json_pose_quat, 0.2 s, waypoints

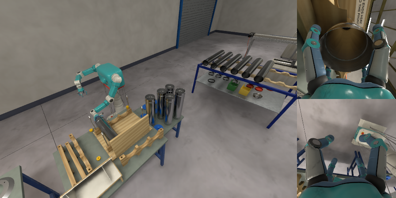R 452 -137 345, 0 0 -100, -87 49 0, 79, tips 0 -46 123, 47 0 123, 0 46 123, -47 0 123. L 485 462 253, 0 100 0, -72 0 70, 126, tips 0 78 121, 77 0 121, 0 -78 120, -77 0 121. Base. Camera 688 1689 1464, -50 -59 -64, -74 67 -4
{"right": {"position": [0.452, -0.137, 0.345], "rotation": [0.001, -0.506, 0.863, 0.000], "gripper": 0.079, "thumb": [0.000, -0.046, 0.123], "index": [0.047, 0.000, 0.123], "middle": [0.000, 0.046, 0.123], "ring": [-0.047, 0.000, 0.123]}, "left": {"position": [0.485, 0.462, 0.253], "rotation": [0.275, -0.275, 0.651, 0.652], "gripper": 0.126, "thumb": [0.000, 0.078, 0.121], "index": [0.077, 0.000, 0.121], "middle": [0.000, -0.078, 0.120], "ring": [-0.077, 0.000, 0.121]}, "base": [0.000, 0.000, 0.000]}

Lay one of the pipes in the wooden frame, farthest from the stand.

{"right": {"rotation": [0.001, -0.506, 0.862, 0.000], "thumb": [0.000, -0.047, 0.123]}, "left": {"position": [0.486, 0.447, 0.253], "rotation": [0.274, -0.275, 0.653, 0.651], "thumb": [0.000, 0.087, 0.114], "index": [0.087, 0.000, 0.115], "middle": [0.000, -0.089, 0.113], "ring": [-0.088, 0.000, 0.114]}, "base": [0.000, 0.000, -0.001]}
